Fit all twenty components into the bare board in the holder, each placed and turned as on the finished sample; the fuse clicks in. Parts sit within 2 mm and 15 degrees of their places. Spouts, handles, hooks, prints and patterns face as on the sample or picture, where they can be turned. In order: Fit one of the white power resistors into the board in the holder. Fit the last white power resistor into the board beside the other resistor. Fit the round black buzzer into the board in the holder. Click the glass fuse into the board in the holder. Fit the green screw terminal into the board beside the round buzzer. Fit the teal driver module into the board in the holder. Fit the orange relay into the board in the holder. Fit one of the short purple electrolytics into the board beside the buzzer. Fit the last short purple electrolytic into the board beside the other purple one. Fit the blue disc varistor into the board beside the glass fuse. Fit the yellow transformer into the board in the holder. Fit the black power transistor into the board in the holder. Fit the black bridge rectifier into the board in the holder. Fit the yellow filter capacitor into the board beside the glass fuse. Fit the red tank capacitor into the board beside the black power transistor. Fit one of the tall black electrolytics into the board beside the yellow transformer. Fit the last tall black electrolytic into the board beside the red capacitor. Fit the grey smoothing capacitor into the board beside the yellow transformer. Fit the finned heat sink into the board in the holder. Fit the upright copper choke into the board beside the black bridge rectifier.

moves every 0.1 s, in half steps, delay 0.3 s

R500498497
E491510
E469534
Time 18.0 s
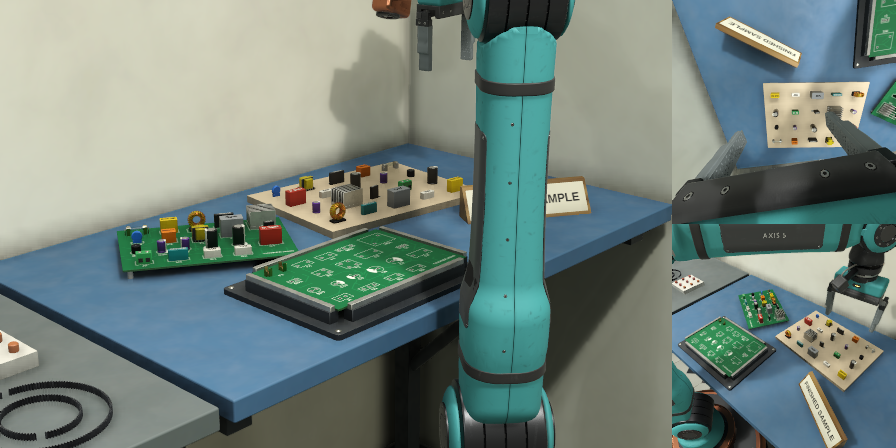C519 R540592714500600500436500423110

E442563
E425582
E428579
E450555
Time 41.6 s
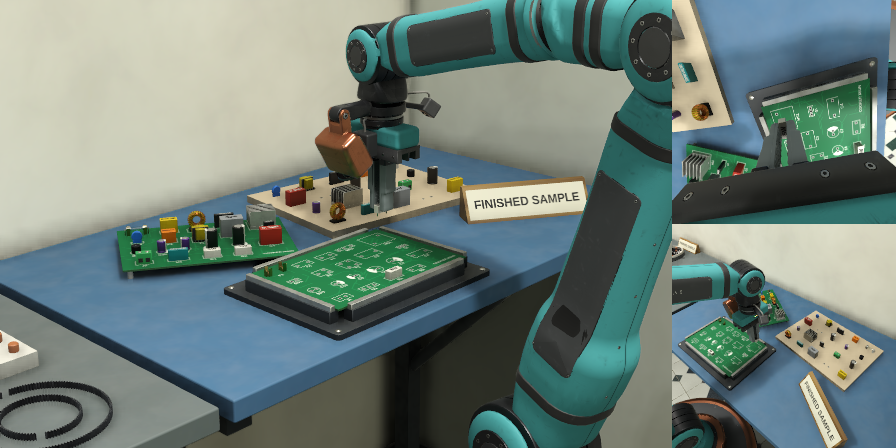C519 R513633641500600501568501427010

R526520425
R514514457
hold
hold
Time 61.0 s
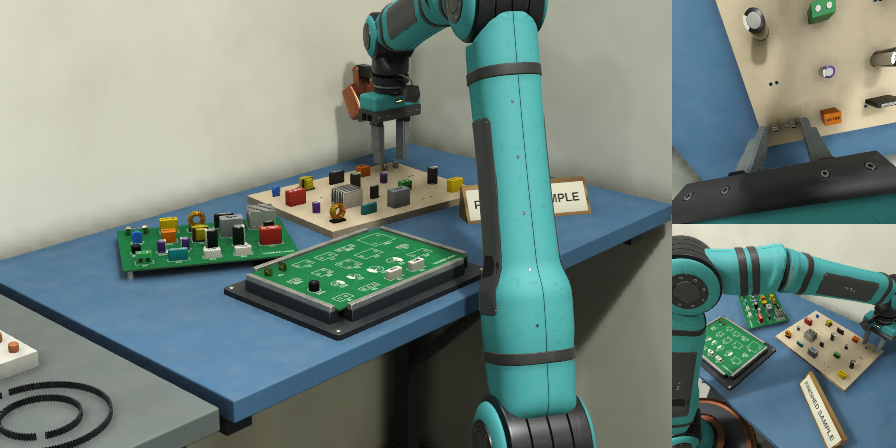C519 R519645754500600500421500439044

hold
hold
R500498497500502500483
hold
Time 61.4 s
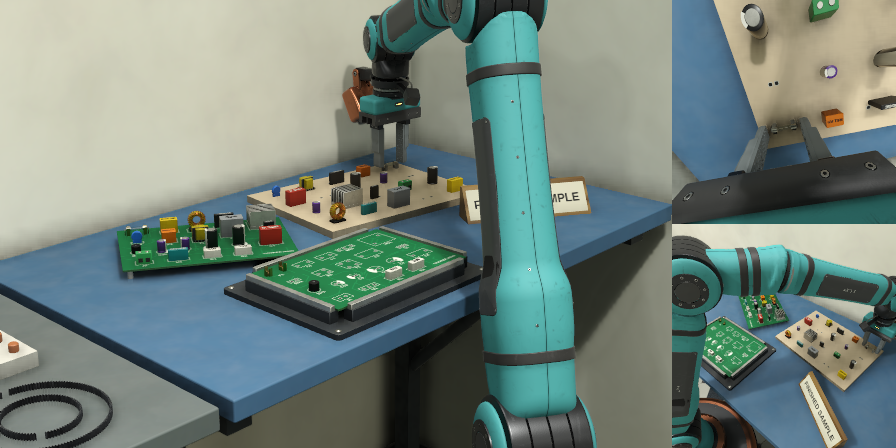C519 R519646754500600500421500439044

hold
hold
hold
R500496497502500501493
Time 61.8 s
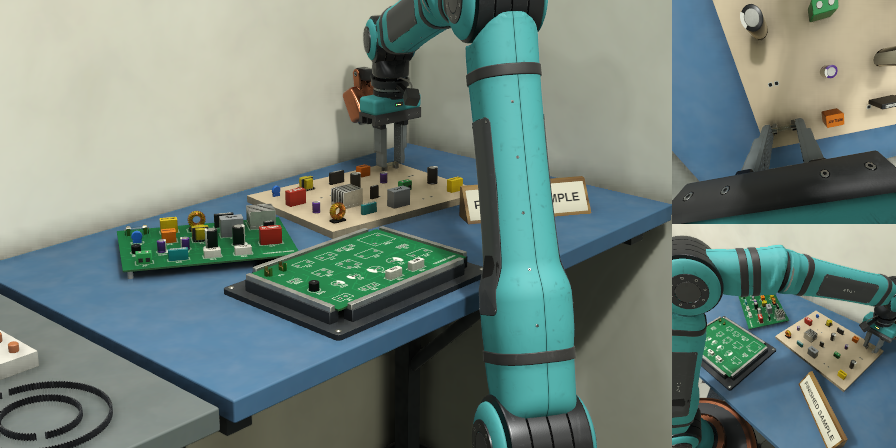C519 R519646754500600500421500439033

R500496497502500501504
hold
hold
hold
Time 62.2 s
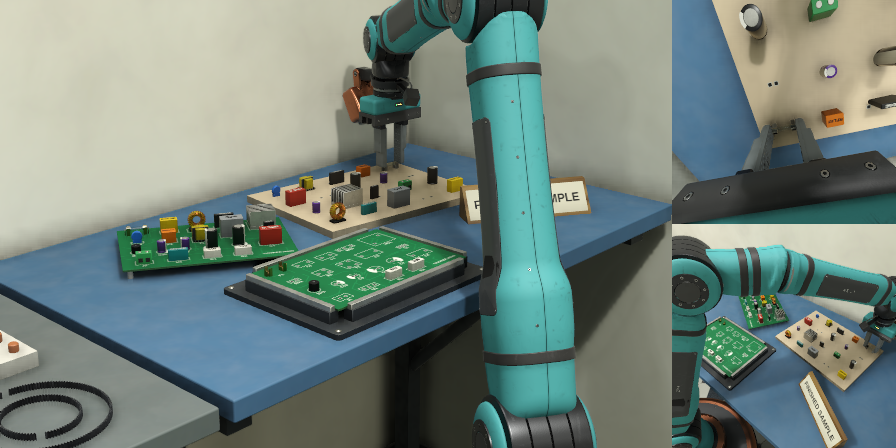C519 R519646754500600500421500439033

hold
hold
R501490498
R501482498
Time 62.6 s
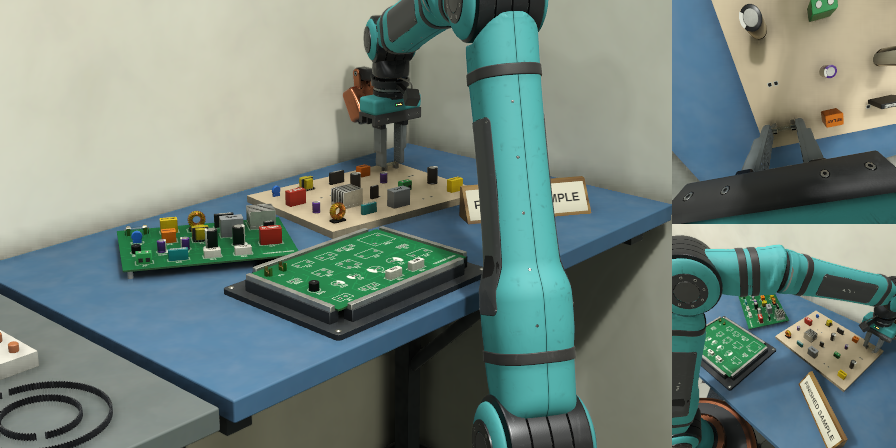C519 R518646754500600500421500439033

R500466497
R499454494500498500500
R493448480500486500500
R487452457500472500500
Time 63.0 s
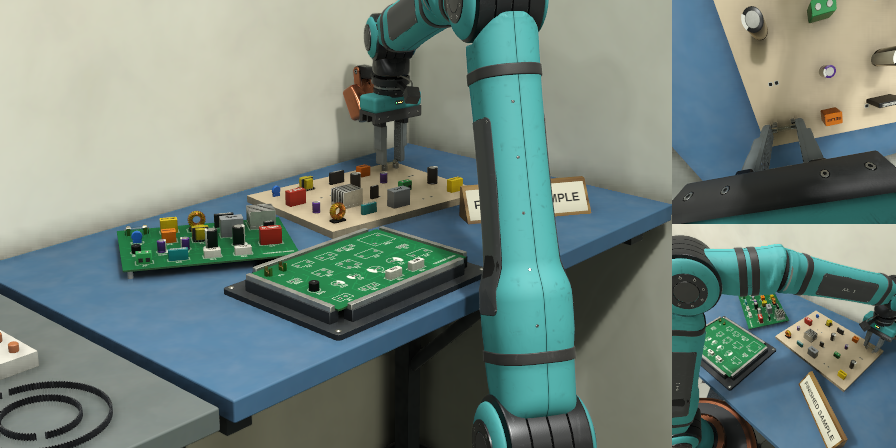C519 R519644754500600500421500439033

R476462422500450500500
R466474390500430500500
R457484364500412500500
R452492350500402500500
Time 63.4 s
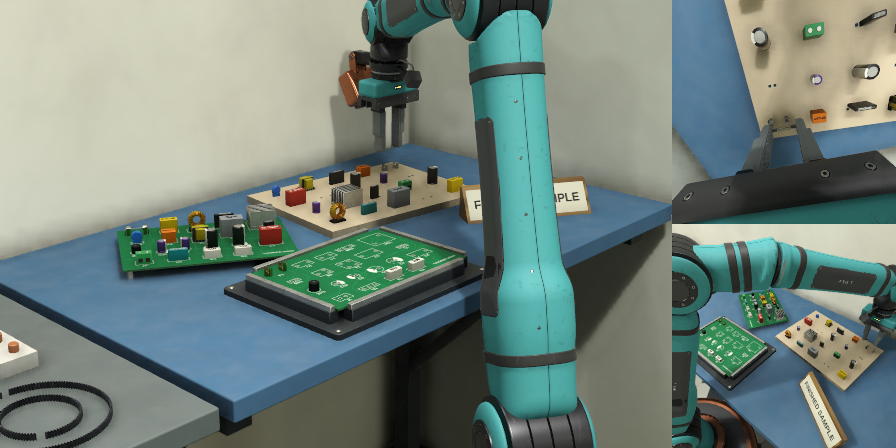C519 R517636748500600500430500428033

R450496344500398500500
R449498342498396501500
R448498341498396500500
R450498339498394500500
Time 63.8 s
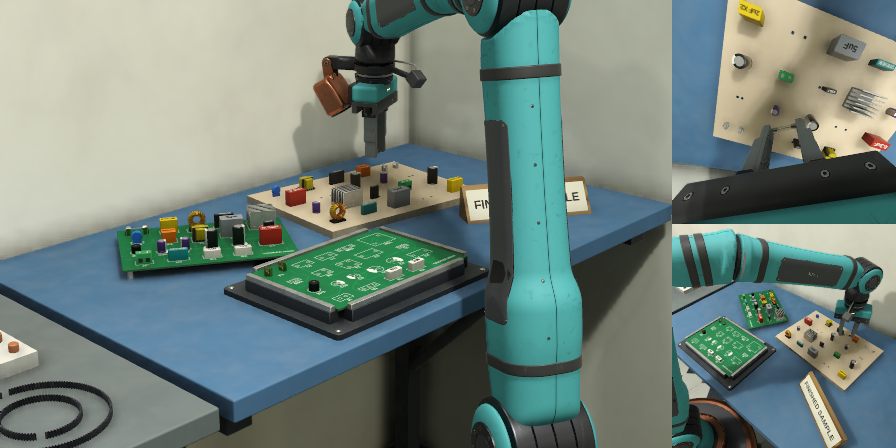C519 R509635724500600501478501402033

R449498338498394500500
R448498340498394500500
R448498340497396501500
R448498341497396501500
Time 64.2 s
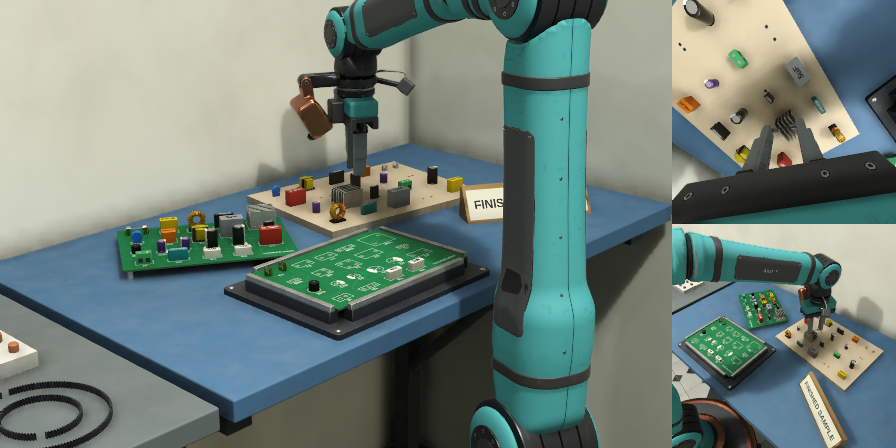C519 R500635696500600501540501408033

R449498340499396501500
R450498342498394501500
R449498340498394501500
R449498339498394501500
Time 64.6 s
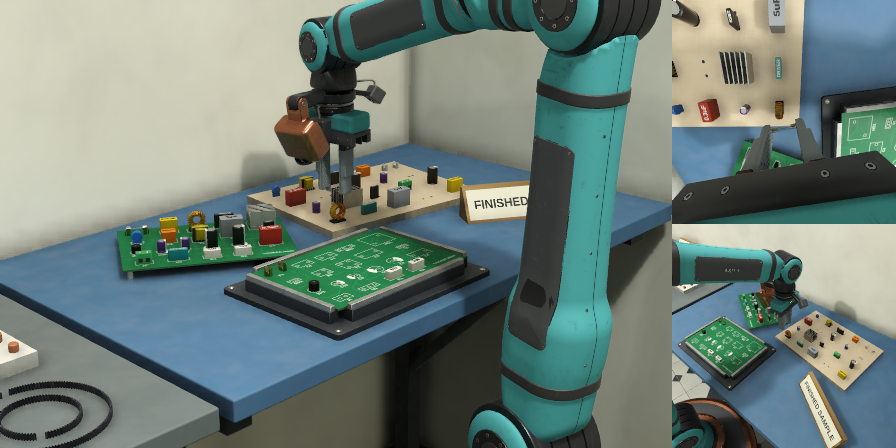C519 R491635669500600501586500449033

R448500339498394500500
R450504343498396500500
R453512349498400500500
R456516360498408499500
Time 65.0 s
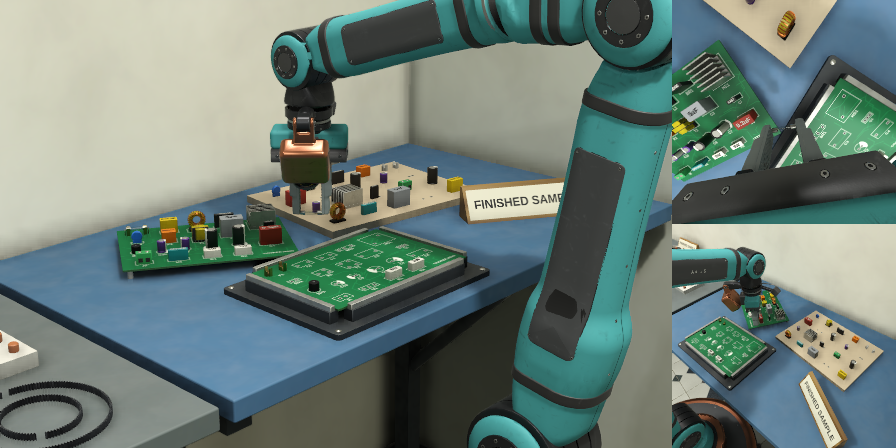C519 R482635642500600501600500510033

R463520387497426501500
R474518419497446501500
R485512454497468500500
hold
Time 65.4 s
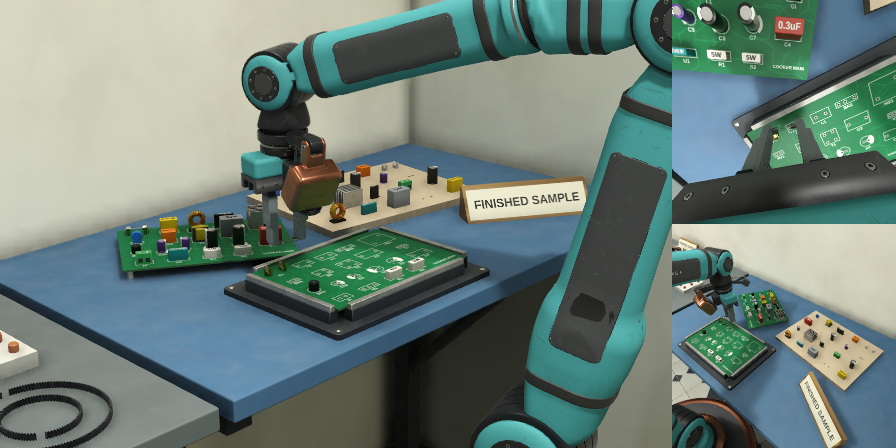C519 R474638618500600501580499560033

hold
hold
R501498499
hold
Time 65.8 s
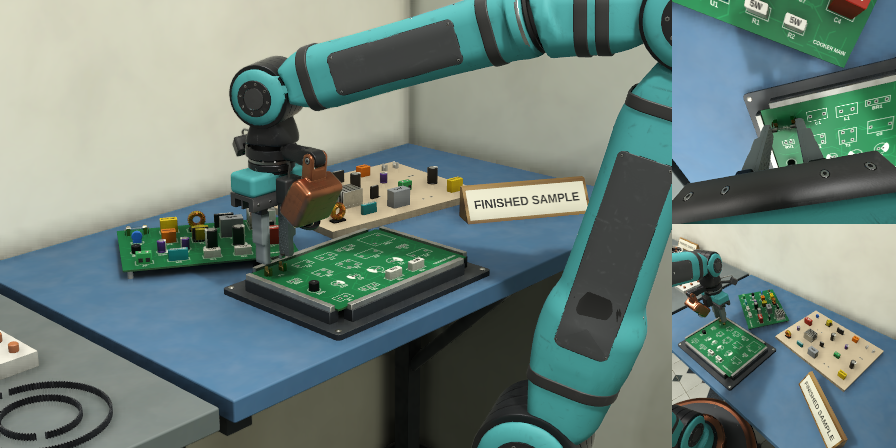C519 R472639613500600500570500571033

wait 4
R503500500
hold
hold
hold
R500500500
R500502500
R500504500
R503504500
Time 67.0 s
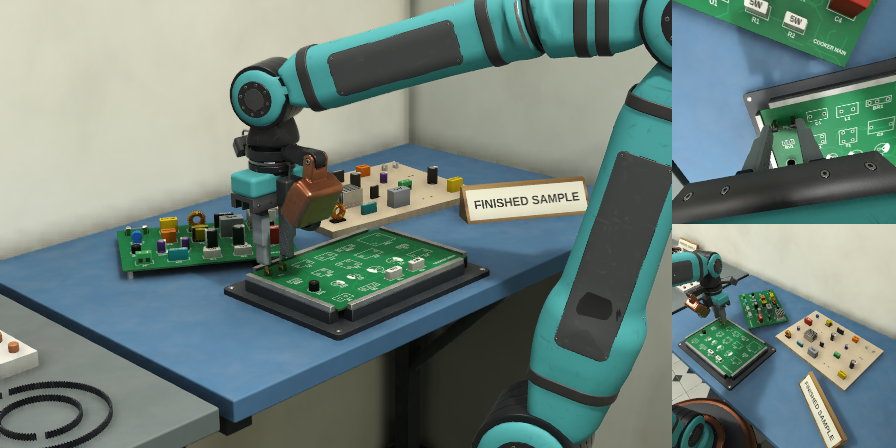C519 R473640613500600500570500571033

R503504500
hold
hold
hold
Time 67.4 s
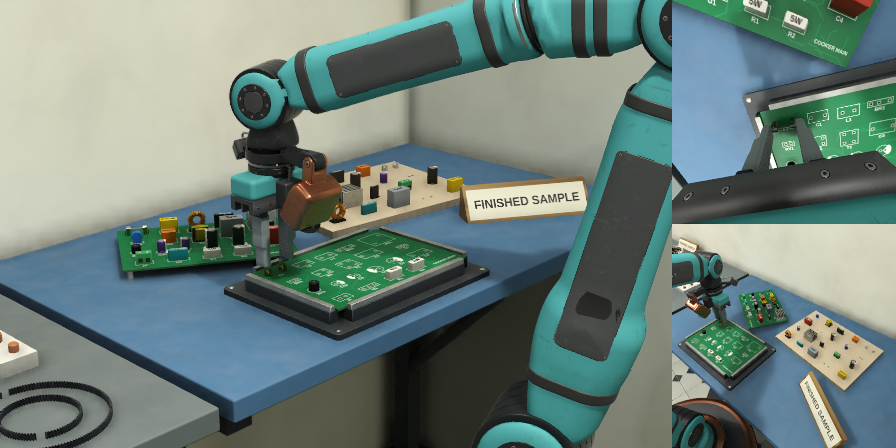C519 R473641613500600500570500571033

R501502499
R500506497
R500508497
R501508499
R501510499
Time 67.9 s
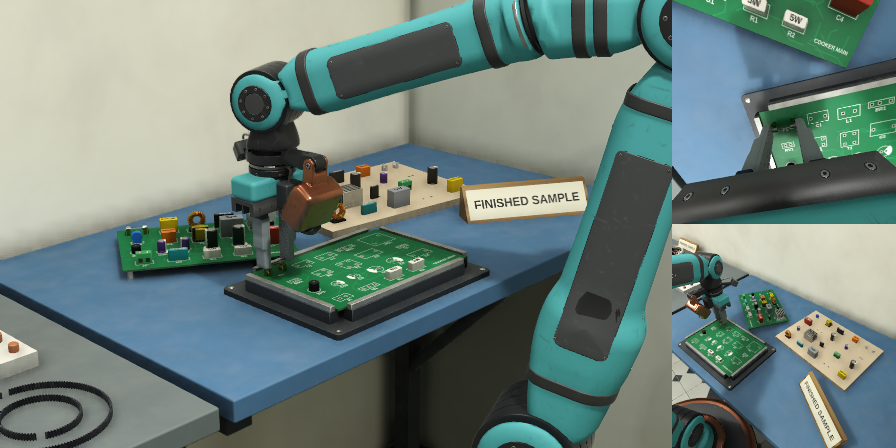C519 R473641613500600500570500571033

R501512499
R501514499
R501514499
hold
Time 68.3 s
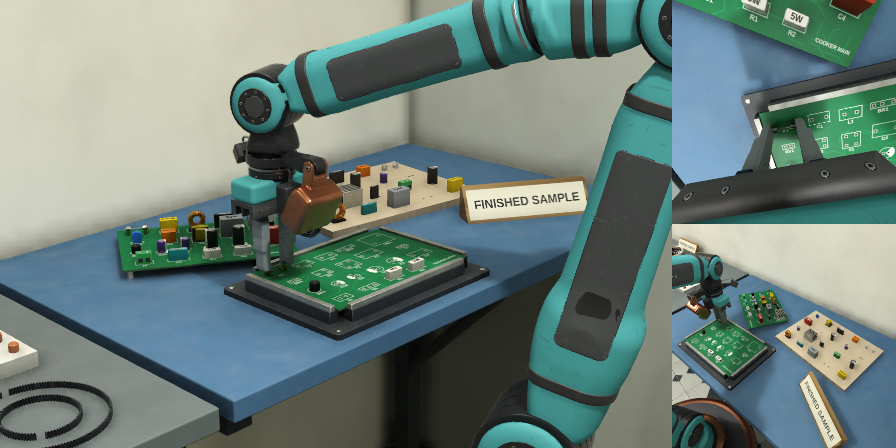C519 R472642613500600500571500571033

hold
R501510499
R501506499
R501500499
R501494499
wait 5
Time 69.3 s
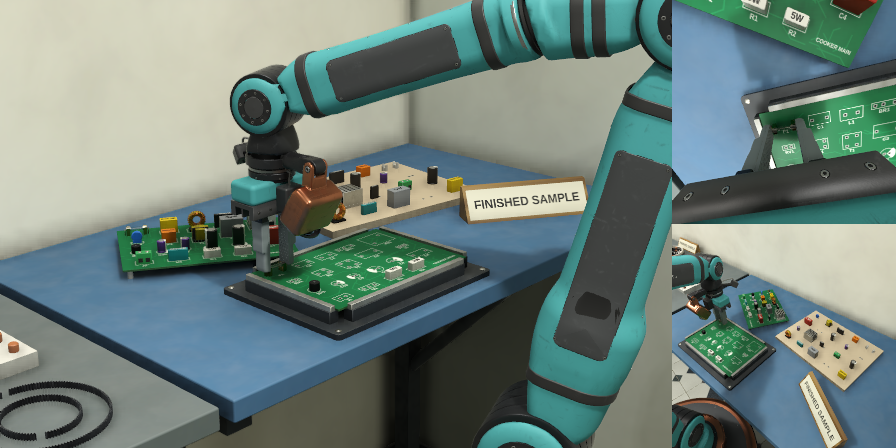C519 R472642613500600500570500571033

R501498499
R501502499500500500510
R501502499500500500507
hold
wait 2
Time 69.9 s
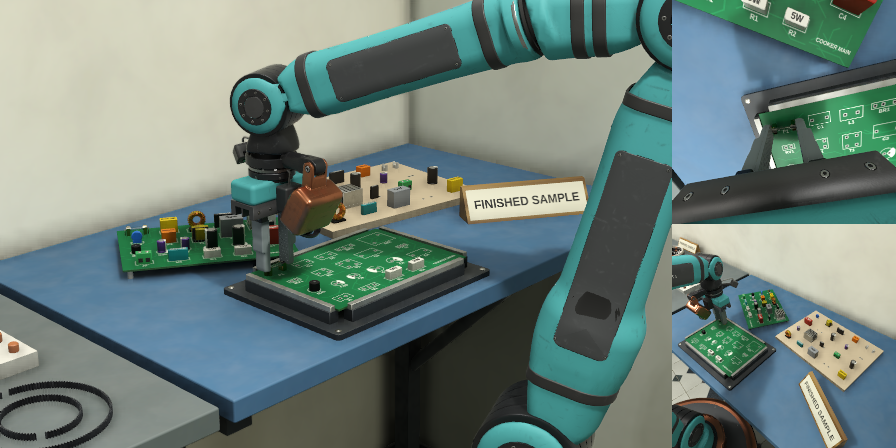C519 R472642613500600500570500571040

hold
R503472500
R503450503500502500500
R508448517500508500500
R520466537500518500481
R535480570500532500500
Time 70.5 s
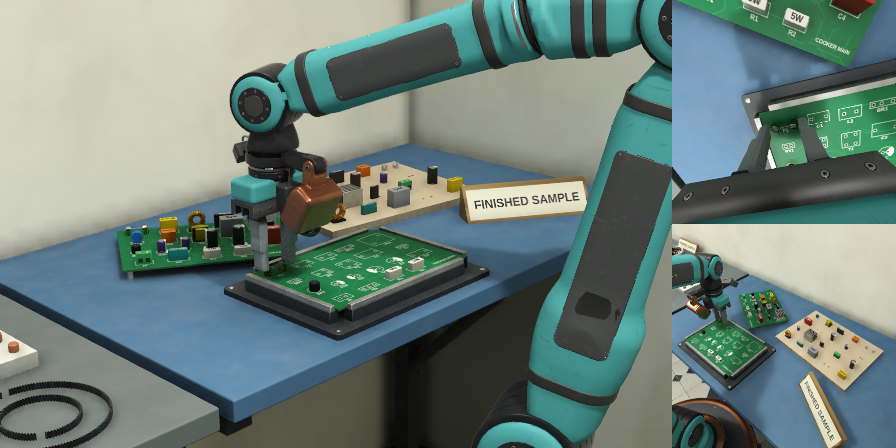C519 R472639613500600500571500571040

R549486600500546500500
R560492621500556500500
R566496634501562498500
R571498643503564499500
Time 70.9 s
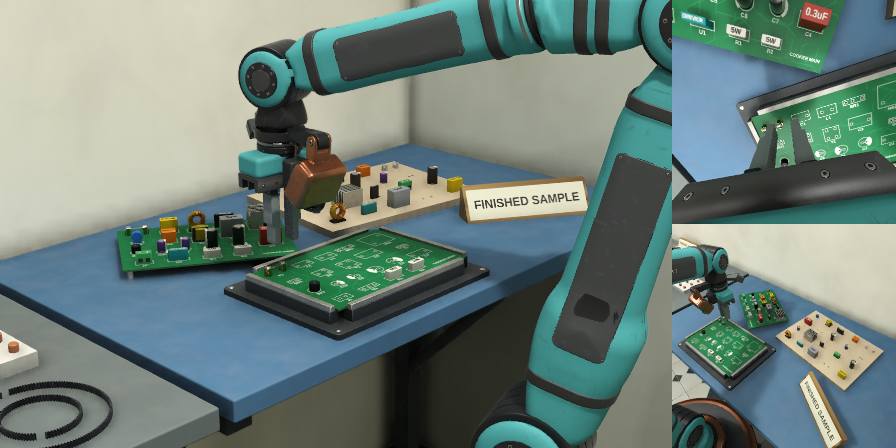C519 R477634623500600499581500558021

R573498648503566499500
R575498649503568499500
R575500650502570499500
R574498649502570498500
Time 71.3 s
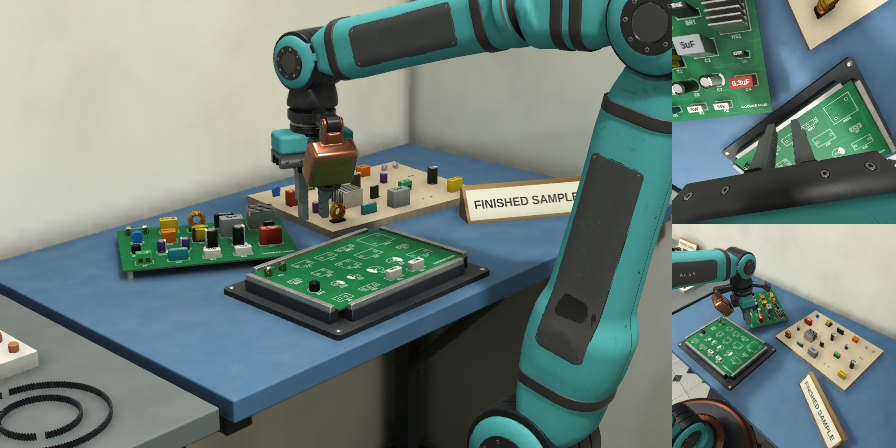C519 R488634647499600499597501525021

R575500650502568498500
R574498650502568498500
R574500650502568498500
R574502650502568499500
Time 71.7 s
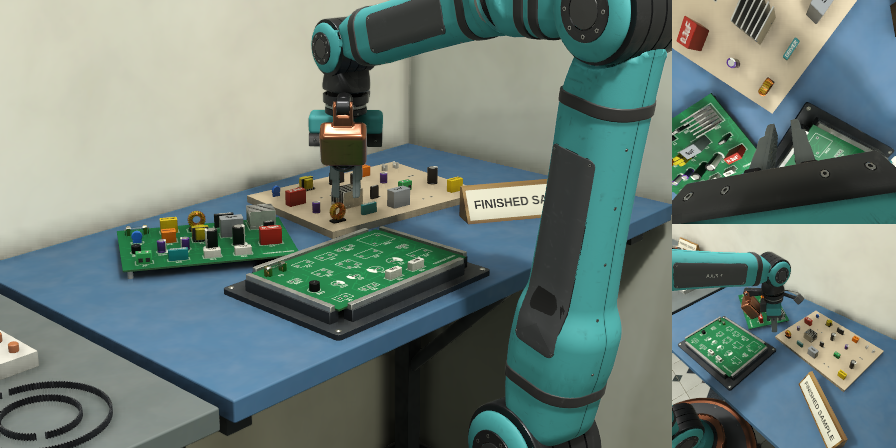C519 R501634672499600499599500485021

R573506650502568499500
R571514644502566499500
R565522634502560499500
R553526608503550498500
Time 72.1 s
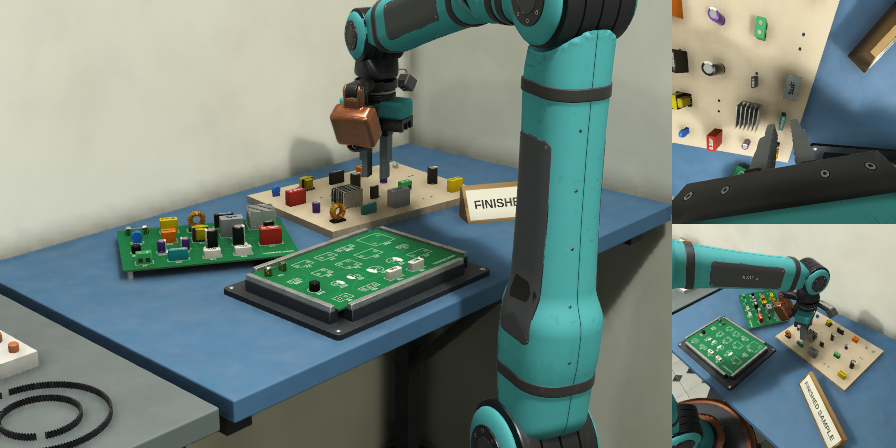C519 R513634698499600499585500447021

R539526578503536497500
R523518543501522499500
hold
hold
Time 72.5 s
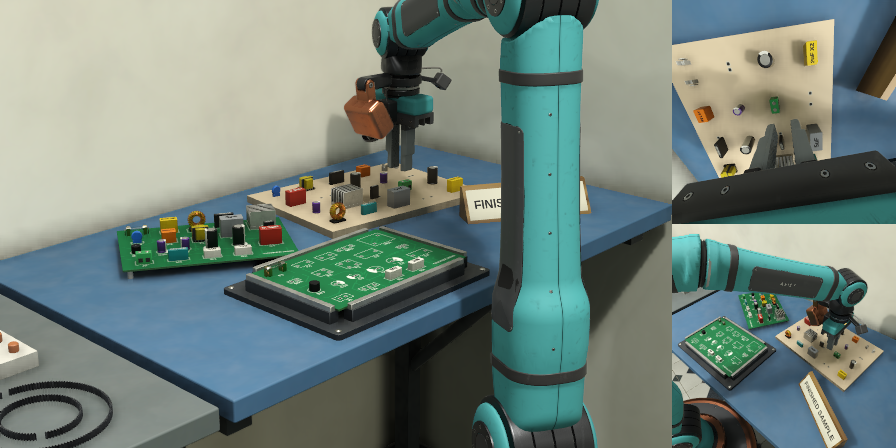C519 R523638718500600499564500423021

hold
hold
hold
hold
R500496497
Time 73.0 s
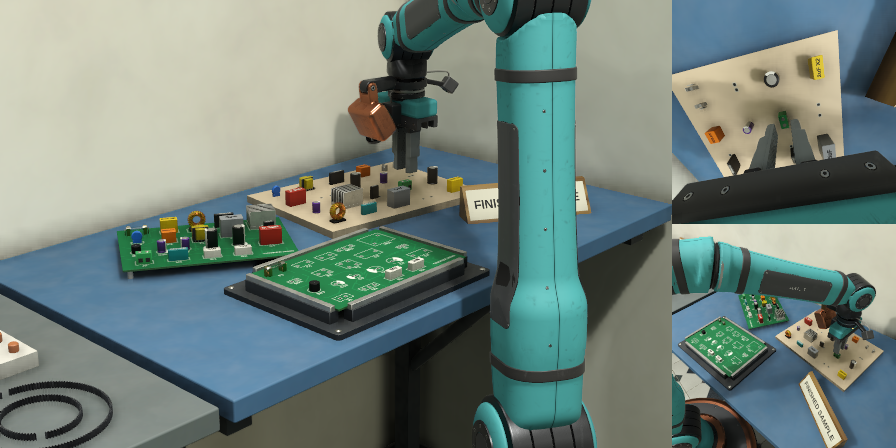C519 R524640721500600500561500421021

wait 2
R500510497
R500522497
R500528497
R498526499
R500522497
R500518497
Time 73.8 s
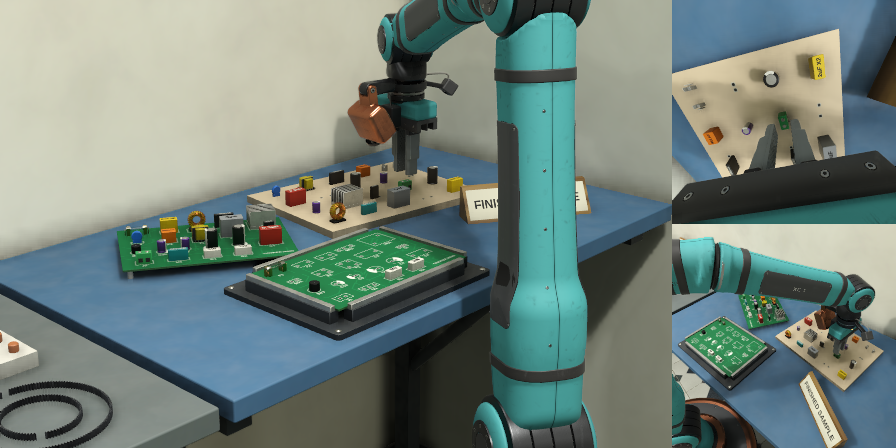C519 R524642720500600499561500421021

R500514497
R501508498
hold
R501500498
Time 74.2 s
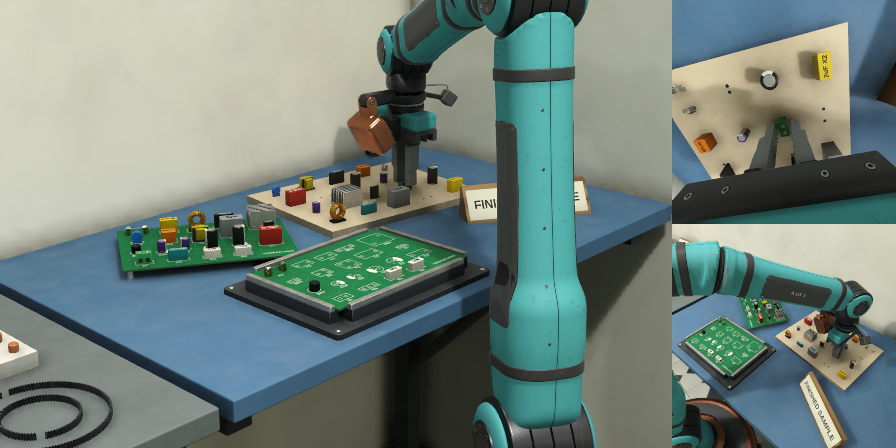C519 R524646720500600500561500421021

R500498497500500500489
hold
hold
R500498497501500498497
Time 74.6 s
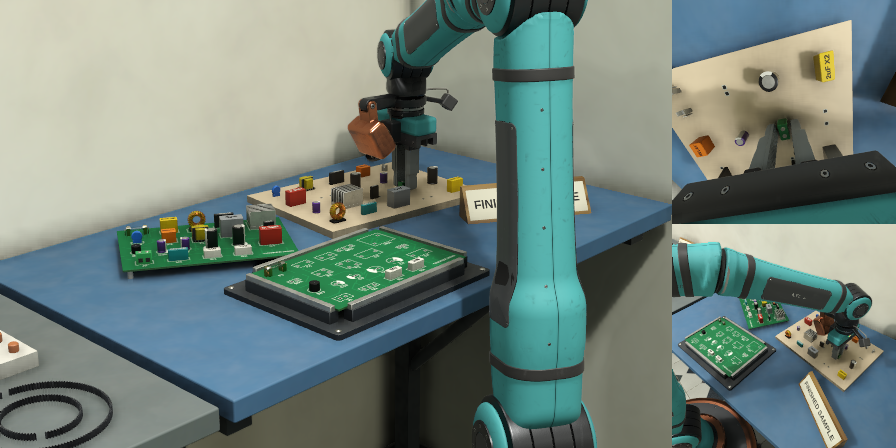C519 R524647721500600500561500421021

R500498497501500498497
R500498497500500500497
R501498498500500500497
R501498498502500501497
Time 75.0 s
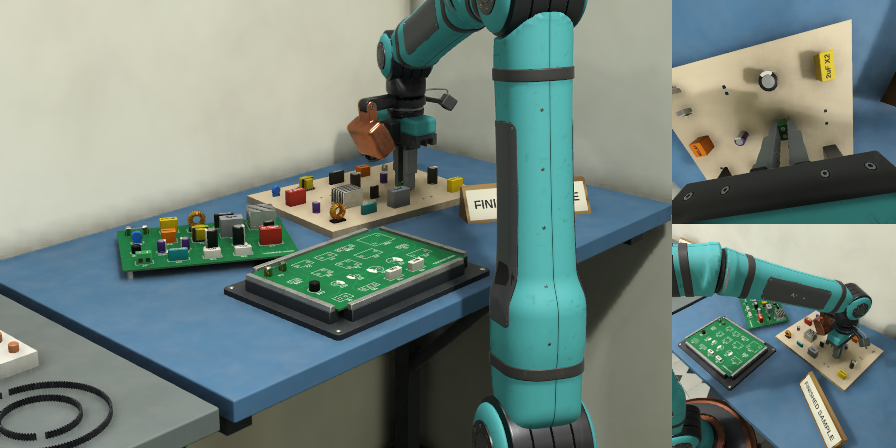C519 R524647720500600500561500421012

R501498498502500501497
R500498497500500500497
R500498497500500500497
R500494497500500500497
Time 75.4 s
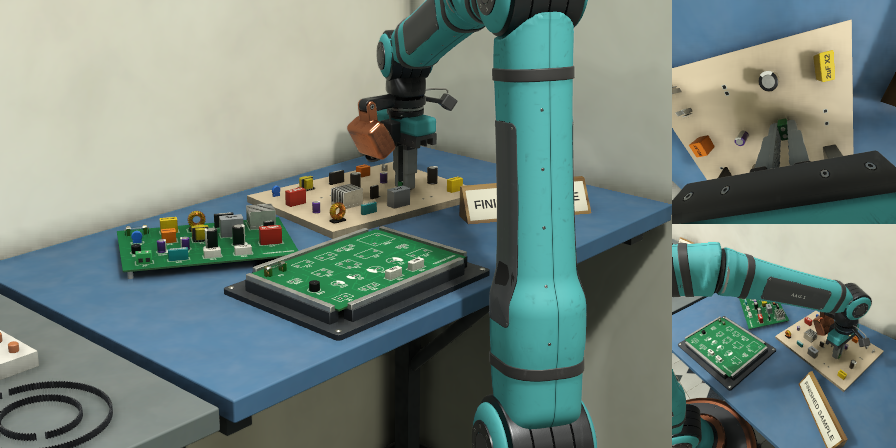C519 R524647721500600500561500421012

R500486497500500500497
R501472498500500500497
R501454498500500500497
R499440489500500500497
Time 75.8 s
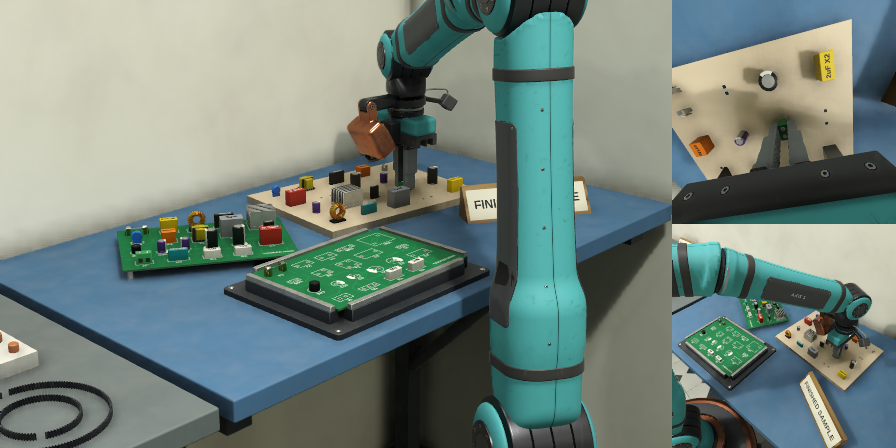C519 R524647720500600500561500421012

R493434470500500500497
R486440439500498500497
R480456404500498500497
R474474374500496500497
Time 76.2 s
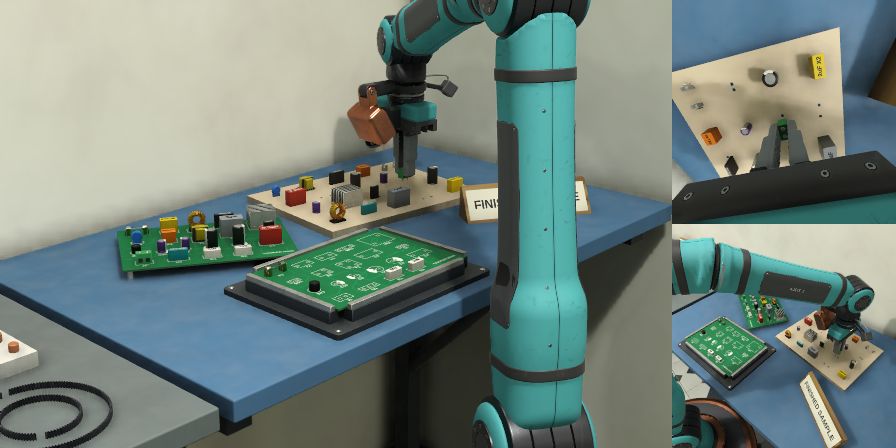C519 R523638719500600500561500421012

R471486353500496500497
R467494342500496500497
R466496337500496500497
R467498337500496500497
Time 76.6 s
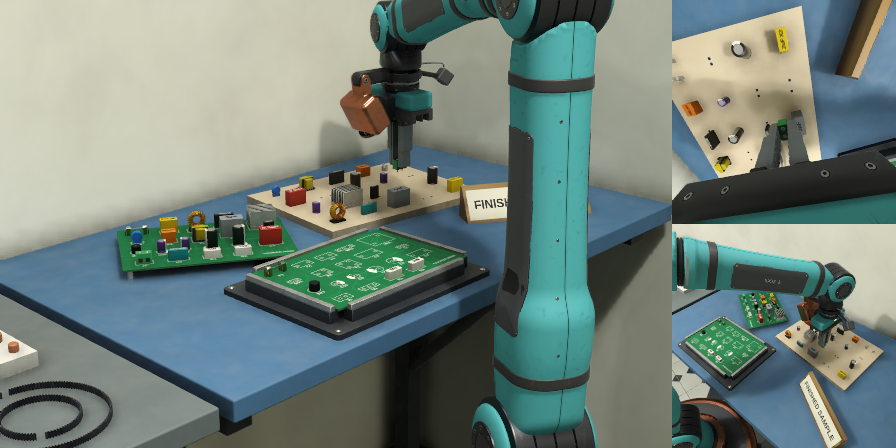C519 R519633700500600500562500422012

R465498337499494502497
R466500337499494502497
R466498338499494502497
R468498338499496502497
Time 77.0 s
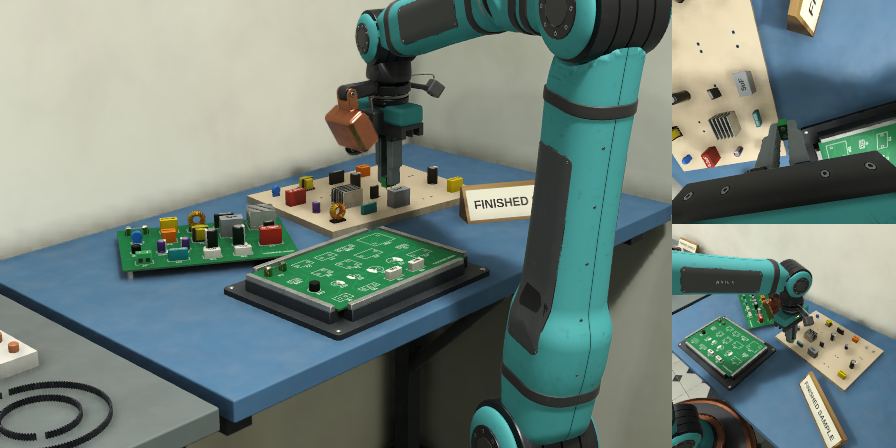C519 R513633673501600501565500424012

R467498338499496502497
R468500343499496501497
R469500352499496501497
R472498361499496501497
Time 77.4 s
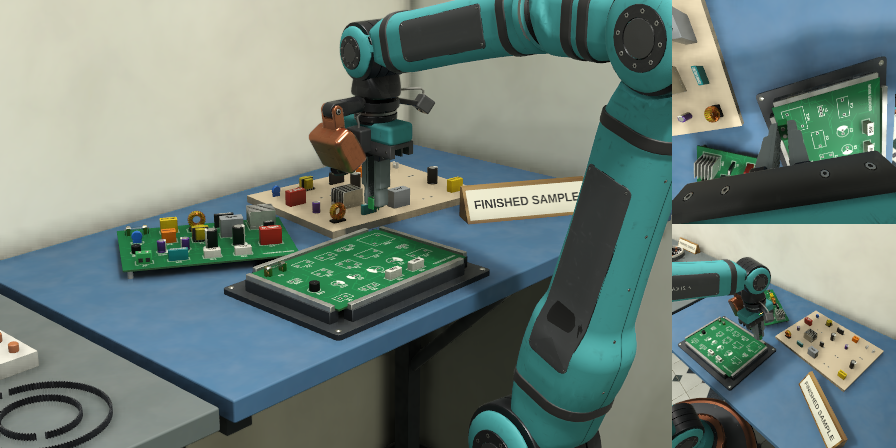C519 R507633645500600501567500425012

R473500370497496500497
R474502378497496500497
R475506383497496500497
R477510387497496503497
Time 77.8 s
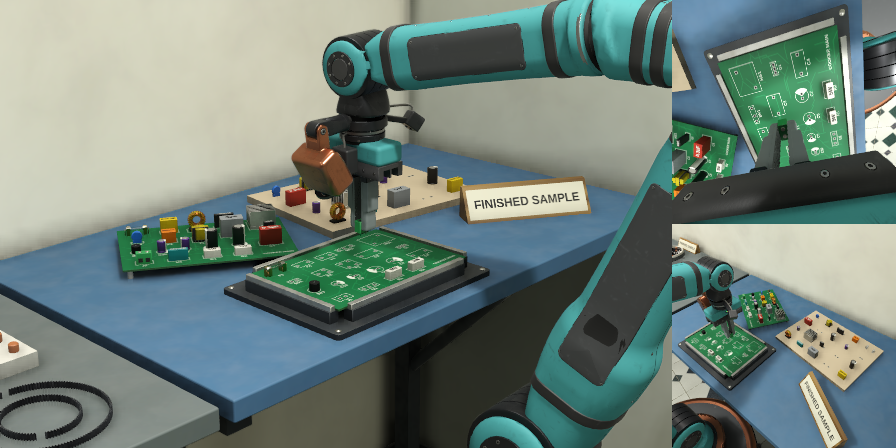C519 R502633620500600501568501427012

R477512392497496503497
R479516404499498501497
R482518421497498500497
R487514448497498500497
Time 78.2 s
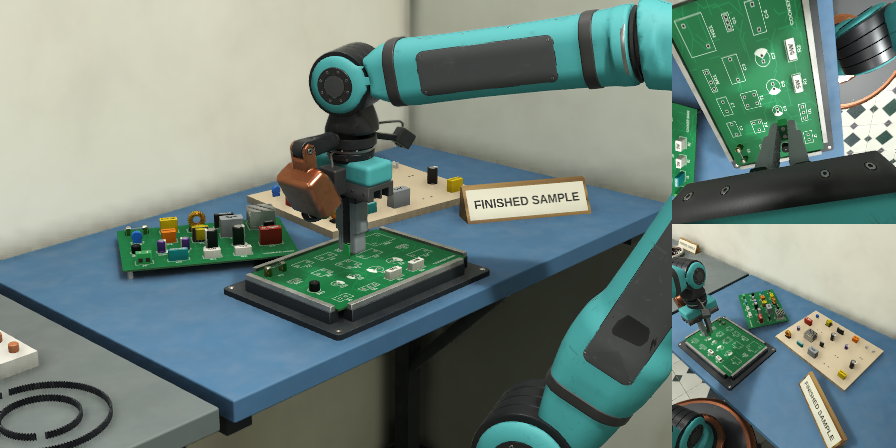C519 R498634601500600501570501429012

R493508473497500500497
R496502490499500501497
R499500496499500501497
R499498499499500501497
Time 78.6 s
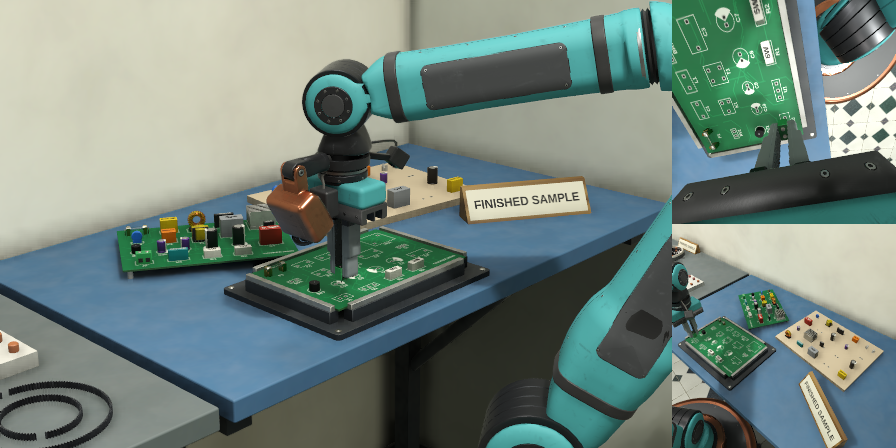C519 R496637591500600500571500429012

R500498500500500500497
R500498500500500500497
R499500499500500500497
R499500499500500500497
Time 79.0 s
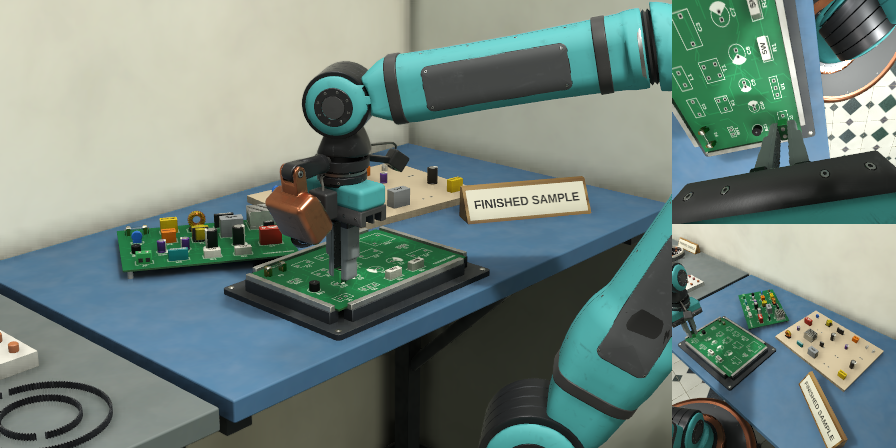C519 R496637590500600500571500429012

R499500499500500500497
R501498499500500500497
R501498499500500500497
R501506499500500500497
R500516500500500500497
R500522500500500500497
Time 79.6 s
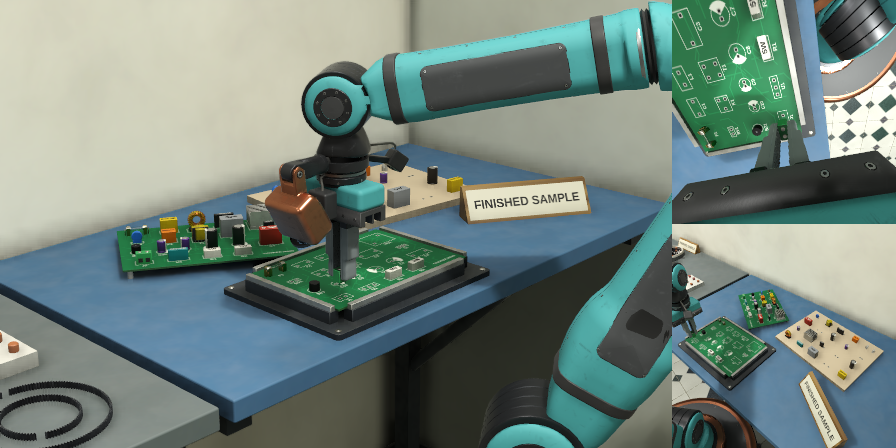C519 R496637590500600500571500429012

R500522500500500500497
R499518499500500500497
R499516499500500500497
R500512500500500500497
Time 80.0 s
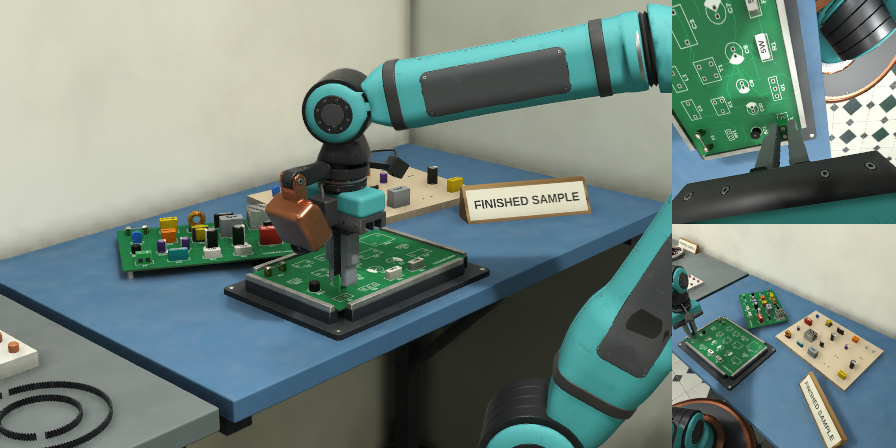C519 R496640590500600500571500429012

R501510499500500500497
R501506499500500500497
R501502499500500500497
R500500500500500500497
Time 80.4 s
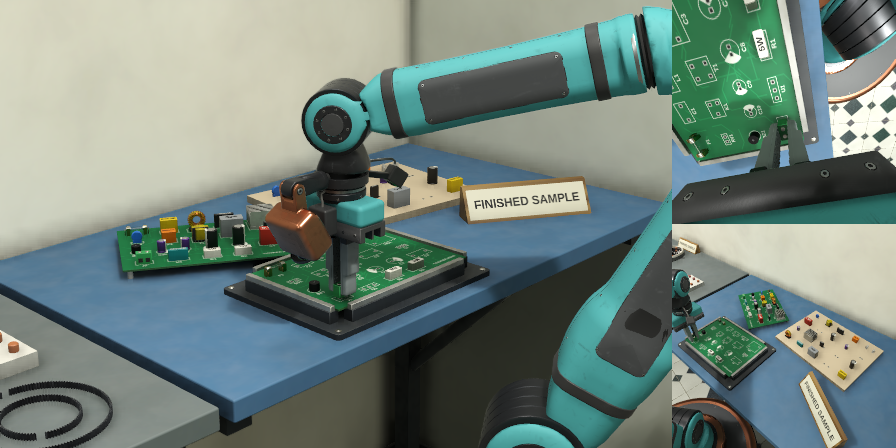C519 R496643590500600500571500429012

R500498500500500500497
R499498499500500500497
R499498499500500500497
R500500500500500500507
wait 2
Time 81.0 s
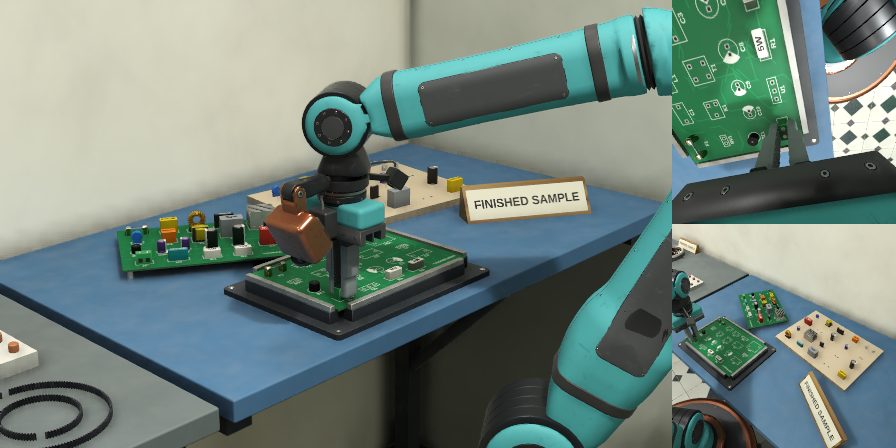C519 R496643590500600500571500429012

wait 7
R500474500
R500452503
R503450517
R506466537500502500497
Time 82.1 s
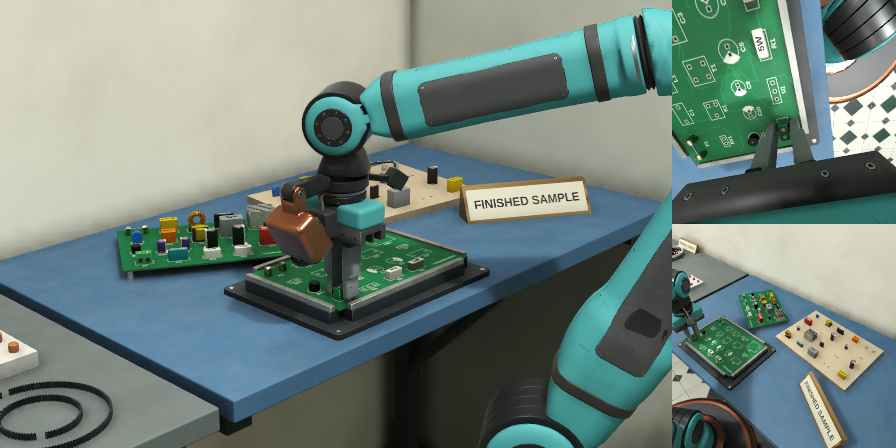C519 R496643590500600500571500429019

R508482565500502500497
R510488589501504499500
R512492607501504499500
R514496617503504500500
